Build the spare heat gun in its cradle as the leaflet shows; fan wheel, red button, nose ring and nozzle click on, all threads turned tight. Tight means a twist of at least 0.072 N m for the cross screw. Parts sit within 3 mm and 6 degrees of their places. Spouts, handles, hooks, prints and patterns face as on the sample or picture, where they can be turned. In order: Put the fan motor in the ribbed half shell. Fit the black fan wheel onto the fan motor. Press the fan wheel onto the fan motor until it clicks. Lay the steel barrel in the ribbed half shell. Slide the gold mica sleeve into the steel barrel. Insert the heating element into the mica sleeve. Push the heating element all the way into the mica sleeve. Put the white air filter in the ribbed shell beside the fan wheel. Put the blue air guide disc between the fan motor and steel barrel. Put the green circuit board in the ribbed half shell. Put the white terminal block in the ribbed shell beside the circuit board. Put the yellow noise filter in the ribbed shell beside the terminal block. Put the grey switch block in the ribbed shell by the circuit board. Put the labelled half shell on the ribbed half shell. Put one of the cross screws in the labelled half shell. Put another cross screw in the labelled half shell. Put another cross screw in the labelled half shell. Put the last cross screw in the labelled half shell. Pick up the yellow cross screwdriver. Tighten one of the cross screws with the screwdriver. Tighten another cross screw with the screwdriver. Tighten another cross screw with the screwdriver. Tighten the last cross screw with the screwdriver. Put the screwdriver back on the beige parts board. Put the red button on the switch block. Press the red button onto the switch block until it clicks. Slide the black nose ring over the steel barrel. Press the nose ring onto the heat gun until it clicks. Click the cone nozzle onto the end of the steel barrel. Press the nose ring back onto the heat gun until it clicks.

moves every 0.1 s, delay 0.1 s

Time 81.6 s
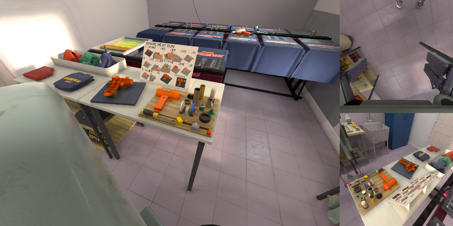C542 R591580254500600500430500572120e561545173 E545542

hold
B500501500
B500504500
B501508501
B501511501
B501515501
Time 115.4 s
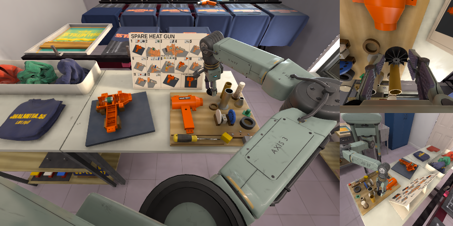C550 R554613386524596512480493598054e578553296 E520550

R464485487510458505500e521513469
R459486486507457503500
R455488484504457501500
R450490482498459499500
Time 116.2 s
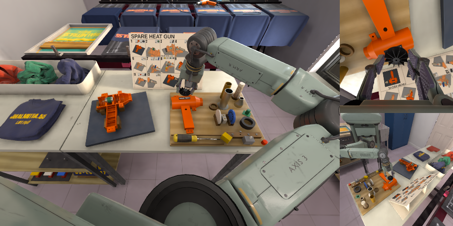C550 R516603371490597522403486519054e582556291 E520550

R447508477463489497500
R452511478460497500500e446511554
R458512480459504503500e450511542
R463512483460510505500e458513531
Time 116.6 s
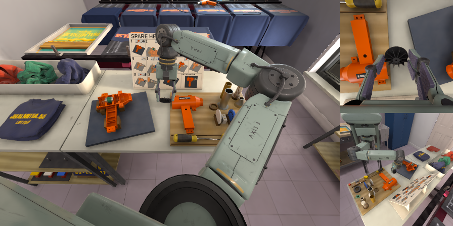C550 R493606361494595468400495505054e561556316 E520550

R465512485461514507500e468528525
R469512487463515508500e479540518
R474510489467514507500e487543511
R478508491473513506500
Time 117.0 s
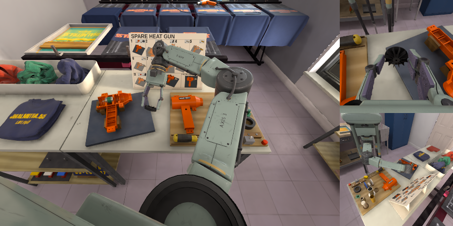C550 R478611355476560424404494526054e546567328 E520550

R483506493479510504500
R489503496486506503500
R493503497491504502500
hold
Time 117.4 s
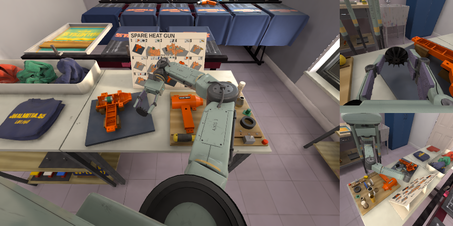C550 R470613352461531413409499541054e543580330 E520550

hold
hold
R500504499
R500508499
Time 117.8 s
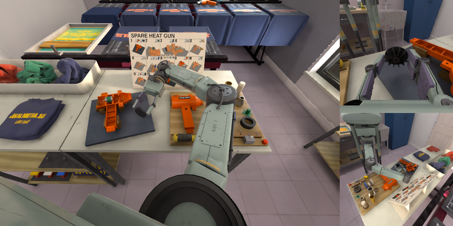C550 R470614351459528413410500543054e544581330 E520550

R501511499
R501513499500499500500
R500511500
R500508500
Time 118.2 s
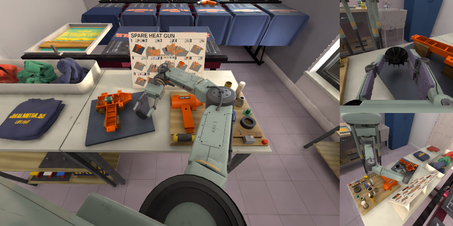C550 R470618351459528413409500543054e543584330 E520550

R500505500
R500503500
hold
hold
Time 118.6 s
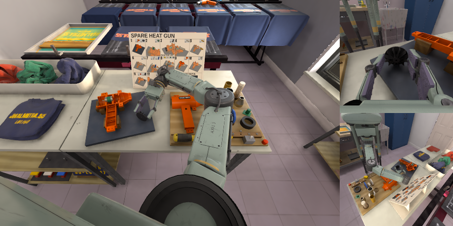C550 R470621351460528413409500542054e543585330 E520550

hold
R500500500500500500521
hold
hold
hold
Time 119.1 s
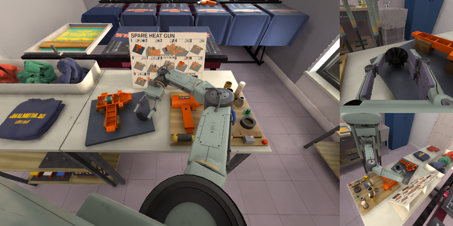C550 R470621351460528413409500542058e543585330 E520550

hold
hold
hold
hold
R500497500
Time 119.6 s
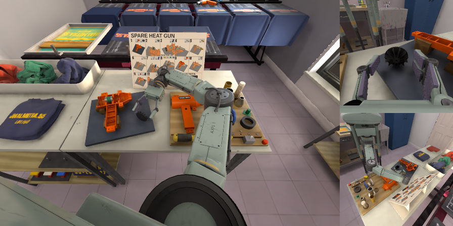C550 R470621351460528413409500542075e543585330 E520550

R500493500e501493499
R500487500e502488499
R500481500
R500477500500500499500
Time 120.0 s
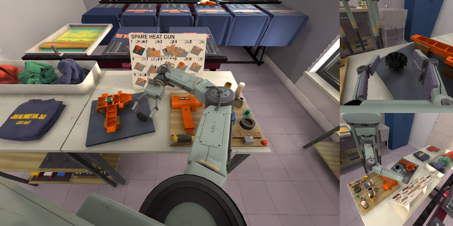C550 R470618351460528413409500542075e543583330 E520550

R500472500502500498500
R500475498505499492500
R500481498508498486460
R499488498513499478500
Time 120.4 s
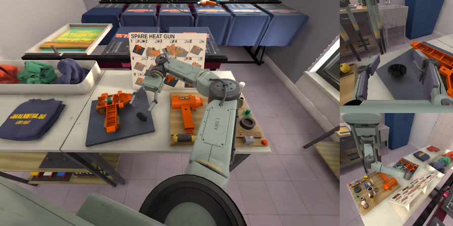C550 R470607350463536414409506541075e544576329 E520550

R499494497517502472500e494447495
R499496496520506470500e496442489
R499498497522512470500e499445484
R499501498523519471500e509460481
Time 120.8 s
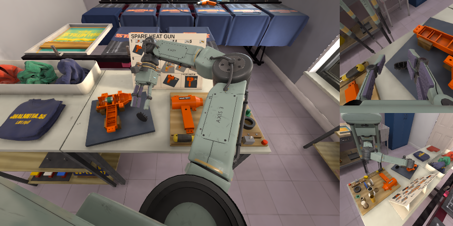C550 R469604349481569430420530551047e542555327 E520550

R499502498522525475500e518479482
R499502498520530480500e522493485
R498502498519534483500e522499487
R498503498517536485500e519505491
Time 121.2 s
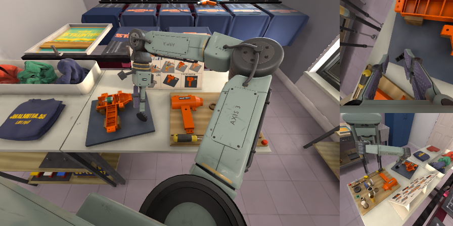C550 R469605348489592462460531586035e548543320 E520550

R498503498516537487500e514509495
R499503498514535489500e510512499
R499503498512532491500e505514503
R499503499509526493500e500509504
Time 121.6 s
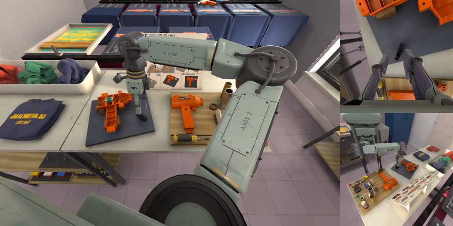C550 R468606347494599489514512598035e555546317 E520550

R500503499507520495500
R500502499505514496500
R500501500503509498500
hold
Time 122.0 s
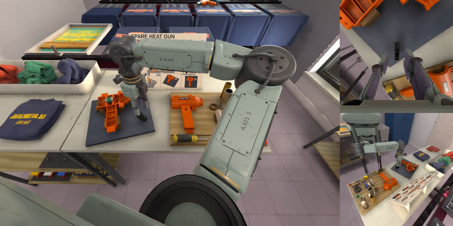C550 R468607347499600499539501592035e554546317 E520550

hold
hold
R500506500499500499500
R501512500
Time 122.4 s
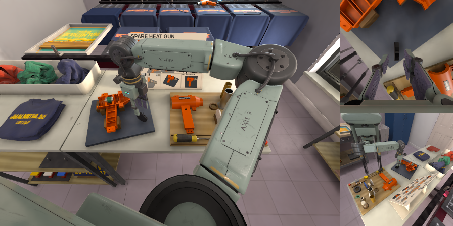C550 R468608347500600500543500590035e554545317 E520550

R500515500
R500515500
R500511500
R500505500
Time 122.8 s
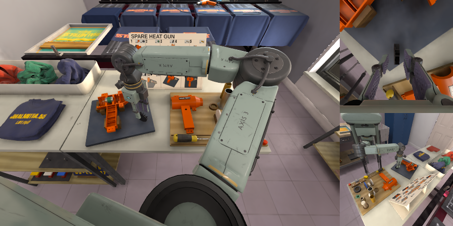C550 R468613347501600499543500590035e553548318 E520550

R500502500
hold
hold
R500499500500500500474
hold
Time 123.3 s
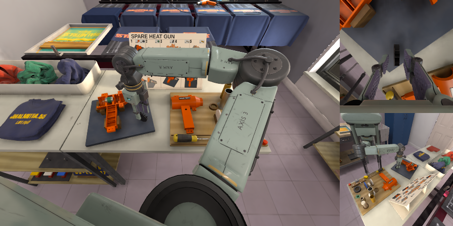C550 R468615347501600500543500590035e554548319 E520550

hold
hold
hold
hold
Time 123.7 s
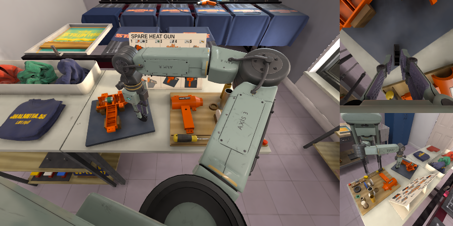C550 R468615347501600500543500590015e554548319 E520550

hold
hold
R500500500500500500495
hold
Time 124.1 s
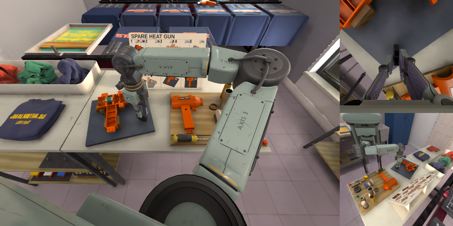C550 R468615347501600500543500590013e554548319 E520550

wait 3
R500498500
R500494500
R500488500
R500482500
R500477500e500495498
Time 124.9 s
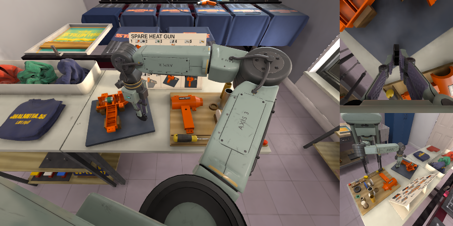C550 R468612347501600500543500590013e554547318 E520550

R499475501500498500500e499501501
R494475503500492500500e493501505
R486478505499484500500
R475487509500471500500
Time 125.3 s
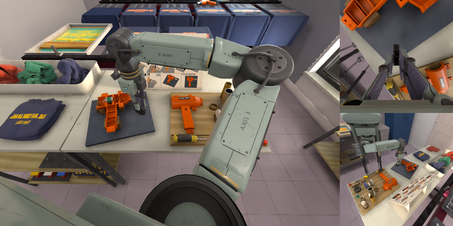C550 R467601348500600500538500592013e552546318 E520550

R466496513500460500500
R463500514500457500500
R463501514500456500500
R463501514500455501500
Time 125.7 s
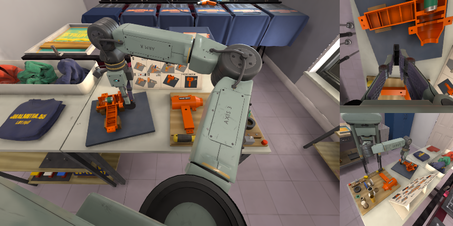C550 R454598352501600499486501599013e540549326 E520550

R463501514501456501500
R463500514501456501500
R463500514500455500500
R463501514500455500500
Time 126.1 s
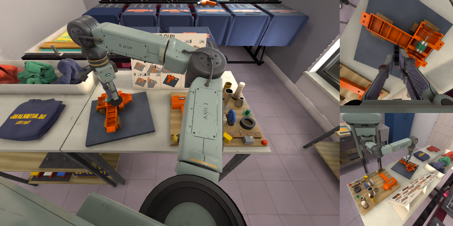C550 R438598359500600499427501569013e523554333 E520550

R462501514501455501500
R463500515501455501500
R465501514500457501500
R473507510500468501500
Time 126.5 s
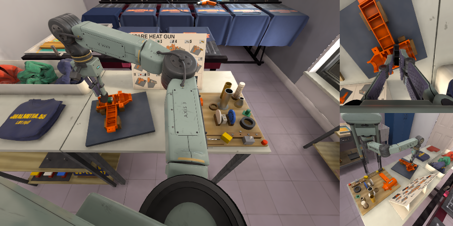C550 R422598365501600499400501508013e504557335 E520550

R484511506501481501500
R494508503501491501500
hold
hold
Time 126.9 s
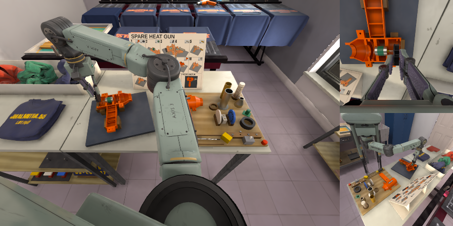C550 R413602368500600499403500475013e496559335 E520550

hold
R500501500
R500503500
R500506500500500499500
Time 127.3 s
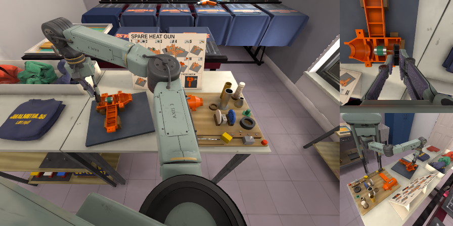C550 R413602368500600499403500475013e496559335 E520550

R500509500501500499500
R499511500
R500512500
R500512500500500499500
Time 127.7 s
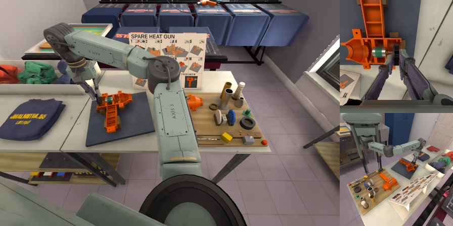C550 R413606368501600500403501475013e496561335 E520550

R501511500
R501507500
hold
R501500500
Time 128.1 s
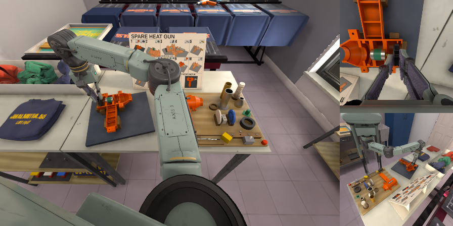C550 R414610368502600500403502475013e496563336 E520550

hold
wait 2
R502500501501501499500
R504501502
R505501502
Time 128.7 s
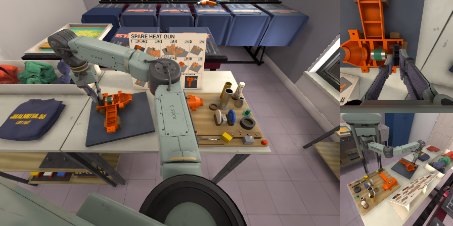C550 R414610368502600501403502475013e497562336 E520550

R505500501
R505500501
R504500501
hold
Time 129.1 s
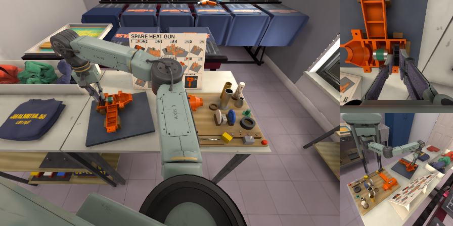C550 R416610369502600501403503476013e498562336 E520550

R500500500
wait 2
R502501501
R503501501
hold
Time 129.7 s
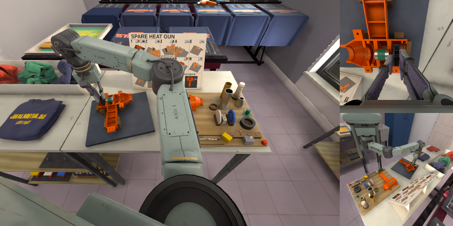C550 R417610369503600501403503475013e499563336 E520550

R501501500500500500540
R500501500500500500540
R500500501500500500540
R500499500500500500540
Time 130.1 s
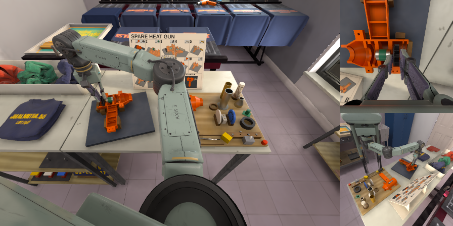C550 R417611369502600501403503475018e500563336 E520550

R500500500500500500540
R500500500500500500535
hold
hold
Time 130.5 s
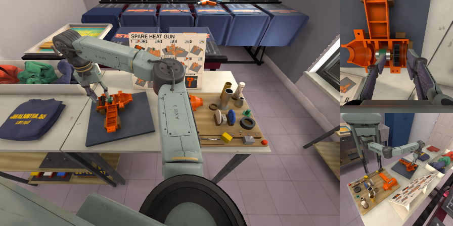C550 R417610369502600501403503476052e499563336 E520550

hold
hold
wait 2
R502500500
R504500501
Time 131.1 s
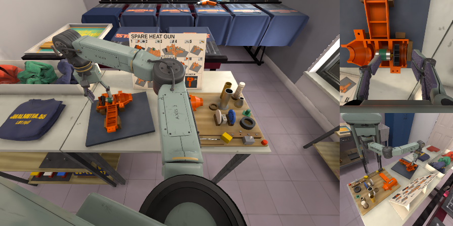C550 R417610369502600501403503475069e499563336 E520550

R507499502500500501500
R510499502
R510501502499500501500
R508503502499500501500
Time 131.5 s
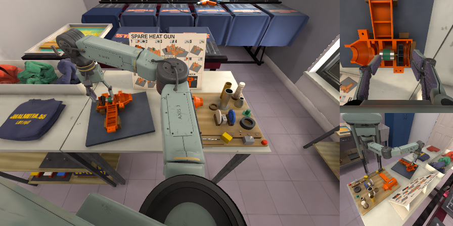C550 R420610369502600501403502476069e503563336 E520550

R505506501
R502508500
R500507500
R500505501
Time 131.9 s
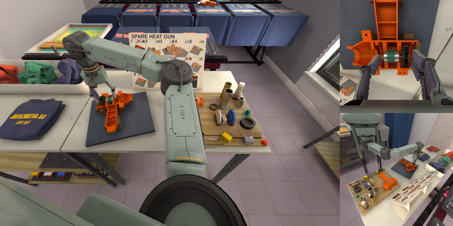C550 R422612370501600500403501475069e505564337 E520550

hold
hold
R500500500500500500476
hold
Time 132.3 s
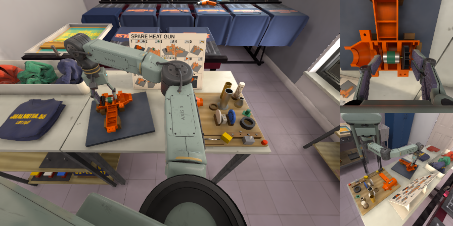C550 R422614370501600500403501475069e506565337 E520550

hold
hold
hold
hold
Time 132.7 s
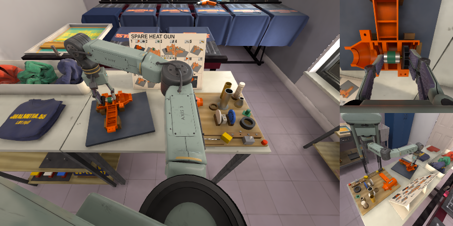C550 R422614370501600500403501475056e506565337 E520550

hold
hold
hold
hold
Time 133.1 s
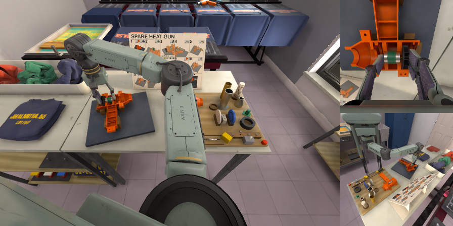C550 R422614370501600500403501475054e506565337 E520550

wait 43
R500501500
hold
hold
hold
hold
hold
hold
R500502500
hold
hold
hold
hold
R500502500500500500511
hold
hold
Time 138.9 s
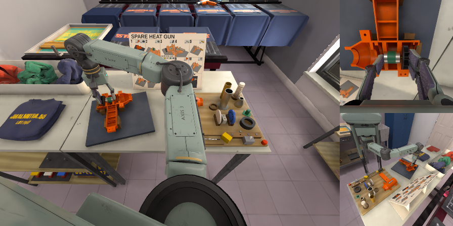C550 R422614370500600500403501475056e506565337 E520550

hold
hold
hold
R500496500
R500491500
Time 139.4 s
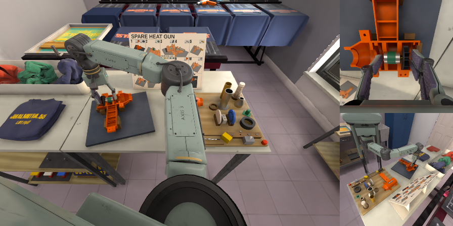C550 R423614370501600500403501476065e506565337 E520550

R500483500
R502478500
R511476499500502500500
R522479500501505499493
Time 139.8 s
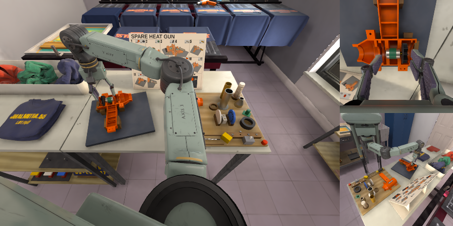C550 R423606370500600500403501476065e505562336 E520550

R539484501502509499500e536483494
R554491501503512498500e550481490
R564496501503514497500
R569497500503516497500
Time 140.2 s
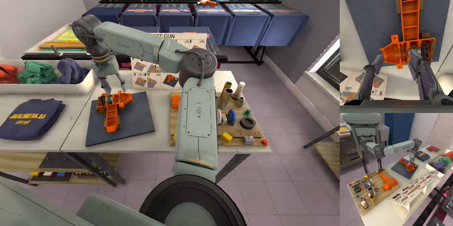C550 R442600370503600504401503490058e520555334 E520550

R570498501503517497500
R572498501503517497500
R569498501503516497500
R570498501504516497500
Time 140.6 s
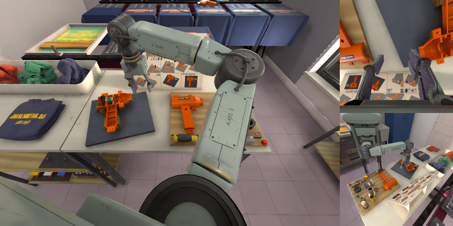C550 R473599370508599508401507515058e544551325 E520550

R570498501504516497500
R571498501504516497500
R569498501505516497500
R571498501505516497500
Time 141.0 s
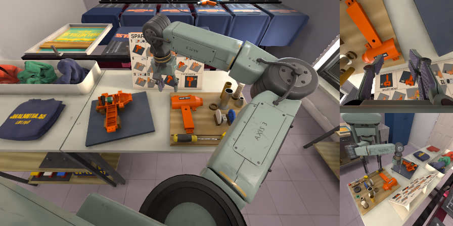C550 R503598371514598512408508539058e564550311 E520550

R571497501505516498500
R570497501505516498500
R568498501506515498500
R568498501506515498500
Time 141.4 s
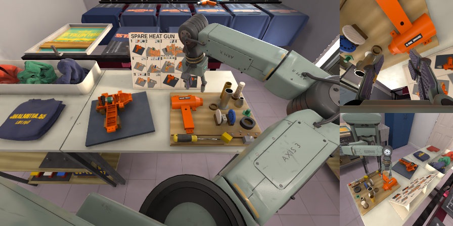C550 R534597371520597516420506560058e578549295 E520550

R565498500506515499500
R560498501505513499500
R549498501504511498500e510505481
R538499500503509498500
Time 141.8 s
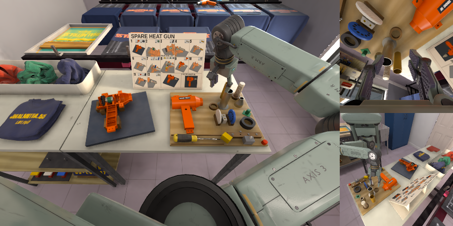C550 R561596371525595519435502576058e586551281 E520550

R526499500502506499500
R515499500502503499500
R506500500
hold
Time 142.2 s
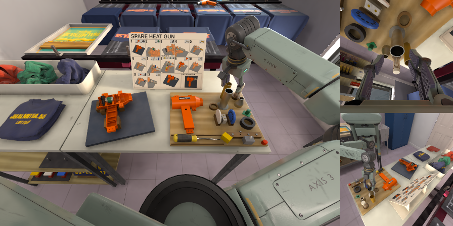C550 R571596371528594520441500581058e588552276 E520550

R500500501500500500500
hold
R500501500
R499508501
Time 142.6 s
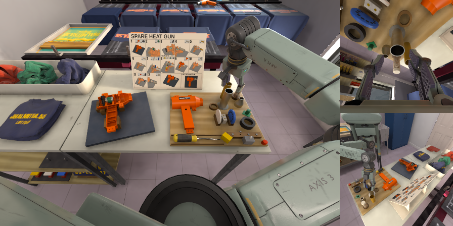C550 R571596372528594520441500581058e588552276 E520550

R499516502
R499522502
R500523501
R500518501
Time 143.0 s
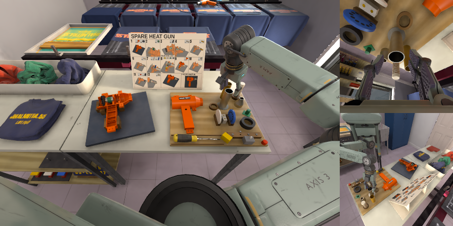C550 R571603372528594520441500581058e589555277 E520550

R500511500
hold
R500501500
hold
